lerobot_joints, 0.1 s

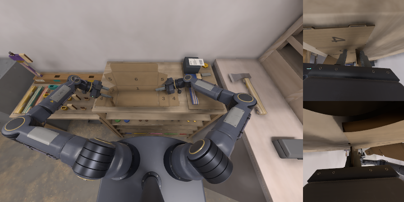R joints 43 82 58 83 -20 46 88, 528 -34 28, 0 92 -40, -100 0 1, 3. L joints 72 72 73 83 138 -68 -99, 487 310 23, 11 -72 -68, 99 0 17, 40. Torso joints 575. Base. Head 1 60. Camera 40 2 692, 50 1 -87, 2 -100 0
{"right_j1.pos": 43.3, "right_j2.pos": 81.6, "right_j3.pos": 58.2, "right_j4.pos": 83.4, "right_j5.pos": -19.8, "right_j6.pos": 46.0, "right_j7.pos": 88.1, "right_grip.pos": 2, "left_j1.pos": 72.1, "left_j2.pos": 72.3, "left_j3.pos": 72.6, "left_j4.pos": 82.9, "left_j5.pos": 138.2, "left_j6.pos": -68.4, "left_j7.pos": -99.0, "left_grip.pos": 36, "t1.pos": 575.3, "forward.pos": 0.0, "left.pos": 0.0, "turn_left.pos": 0.0, "pan.pos": 0.9, "tilt.pos": 59.8}

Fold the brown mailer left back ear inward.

{"right_j1.pos": 43.6, "right_j2.pos": 81.6, "right_j3.pos": 58.3, "right_j4.pos": 83.7, "right_j5.pos": -19.9, "right_j6.pos": 45.3, "right_j7.pos": 88.0, "right_grip.pos": 0, "left_j1.pos": 73.4, "left_j2.pos": 72.1, "left_j3.pos": 72.6, "left_j4.pos": 84.4, "left_j5.pos": 138.0, "left_j6.pos": -68.0, "left_j7.pos": -99.0, "left_grip.pos": 37, "t1.pos": 575.1, "forward.pos": 0.0, "left.pos": 0.0, "turn_left.pos": 0.0, "pan.pos": 0.9, "tilt.pos": 59.7}
